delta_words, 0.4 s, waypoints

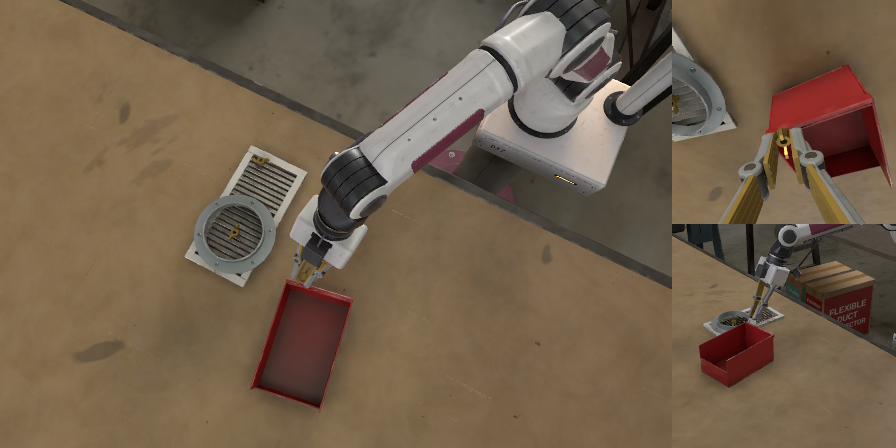R -45 845 133, -28 92 -28, 84 9 -54, 15. Camera 985, 1 97 26, 100 -1 0

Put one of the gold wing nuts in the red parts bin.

R right 25 near 58 ccw 1 tipleft 1 close 15
